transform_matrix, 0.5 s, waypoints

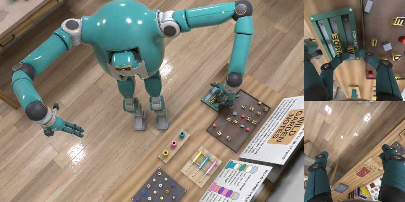R 529 -228 339, 0 0 -100, 0 100 0, 126, tips 0 -75 146, 12 74 147, -12 74 147. L 271 495 56, -5 -10 -99, 80 59 -10, 65, tips 0 21 145, 12 -104 128, -12 -19 147. Base. Camera 910 274 1361, -45 -11 -89, 0 99 -12
right matrix: -1.000 0.000 0.002 0.529 0.000 1.000 0.001 -0.228 -0.002 0.001 -1.000 0.339; gripper: 0.126; thumb: 0.000 -0.075 0.146; index: 0.012 0.074 0.147; middle: -0.012 0.074 0.147
left matrix: -0.598 0.800 -0.053 0.271 0.800 0.592 -0.098 0.495 -0.047 -0.100 -0.994 0.056; gripper: 0.065; thumb: 0.000 0.021 0.145; index: 0.012 -0.104 0.128; middle: -0.012 -0.019 0.147
base: 0.000 0.000 0.000

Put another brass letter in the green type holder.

left matrix: -1.000 -0.010 0.023 0.289 -0.011 0.998 -0.055 0.531 -0.022 -0.056 -0.998 0.054; index: 0.012 -0.103 0.128
